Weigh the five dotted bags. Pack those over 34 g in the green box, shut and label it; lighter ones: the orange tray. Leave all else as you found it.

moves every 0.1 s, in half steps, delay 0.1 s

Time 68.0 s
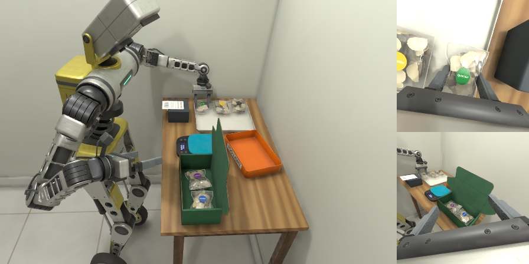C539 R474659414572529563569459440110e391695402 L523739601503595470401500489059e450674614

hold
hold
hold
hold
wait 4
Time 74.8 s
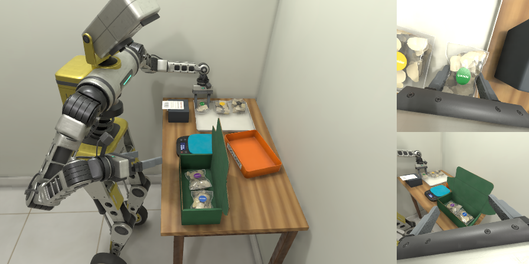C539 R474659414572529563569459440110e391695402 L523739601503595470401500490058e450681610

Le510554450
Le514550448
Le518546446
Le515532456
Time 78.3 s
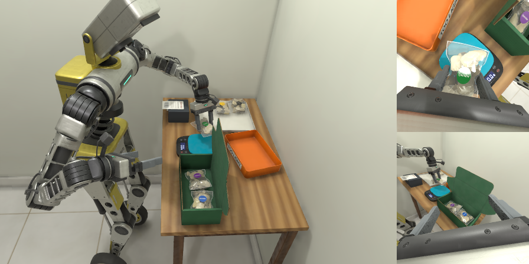C539 R474659414572529563569459440110e391695402 L524718524518594470415500447058e476679600

L501548481494496495500
L502532494497498498500
L501520498
L500516500
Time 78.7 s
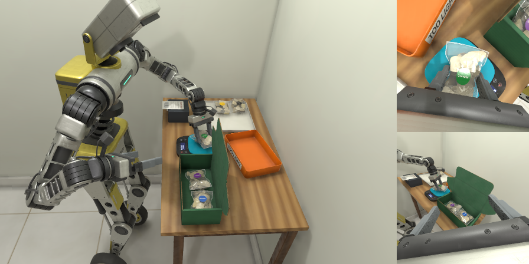C539 R474659414572529563569459440110e390695403 L525729518524591465417500444058e473685597

L500514500500500500540
L500508500500500500540
L500502500500500500526
hold
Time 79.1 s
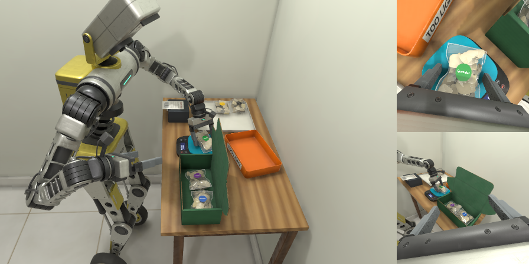C539 R474659414572529563569459440110e390695403 L525732518524591465418500443098e472686597

L500500500
hold
hold
hold
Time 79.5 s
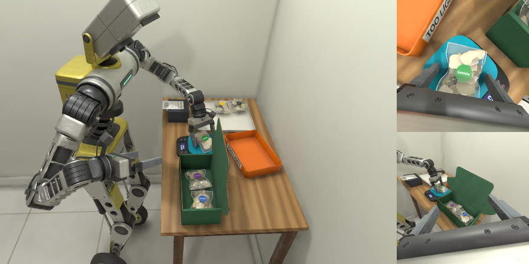C539 R474659414572529563569459440110e390695403 L525732518524591465418500443102e472686597

hold
hold
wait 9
L500500500500500500467
hold
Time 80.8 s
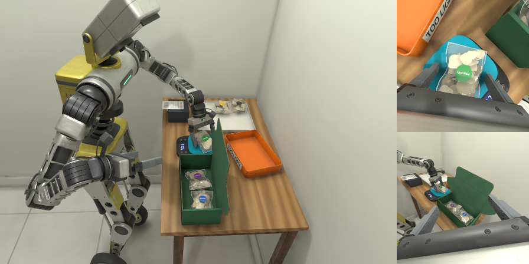C539 R474659414572529563569459440110e390695403 L525732518524591465418500443101e472686597

hold
hold
L500500500500500500490
L500500500500500500490
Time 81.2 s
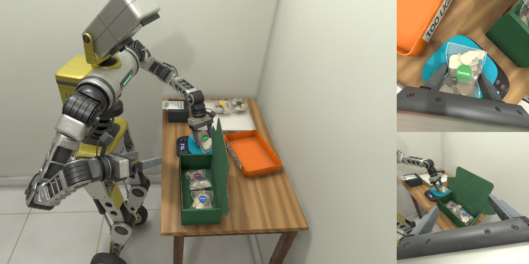C539 R474659414572529563569459440110e390695403 L525732518524591465418500443060e472686597

L500500500500500500494
hold
L500488500
L500460500
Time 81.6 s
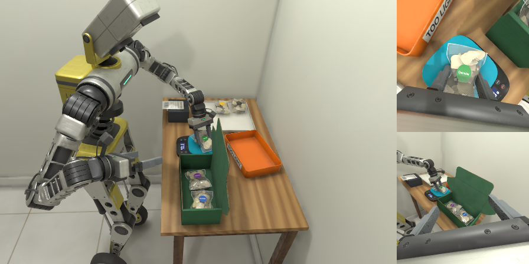C539 R474659414572529563569459440110e390695403 L524731518524591465418500443054e472686597

L491434498498502499500
L467426498494508495500
L444430488488516493500
L433440466485522494500
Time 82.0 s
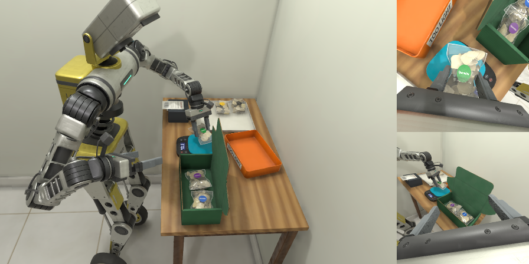C539 R474659414572529563569459440110e391695403 L520718517525589461415500447054e473682600

L441446442486524495500
L467444423491522496500
L490444413496518499500
L501448404497514500500
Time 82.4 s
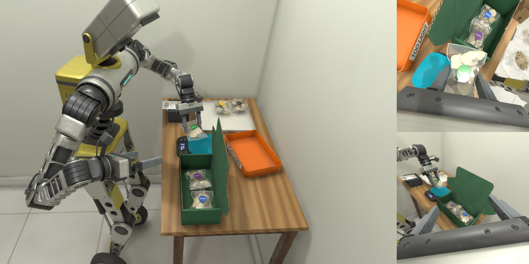C539 R474659414572529563569459440110e390695403 L510705504521584450408500462054e475683598

L504456401499512502500
L505462399499508502500
L505470396500504500500
L506476395
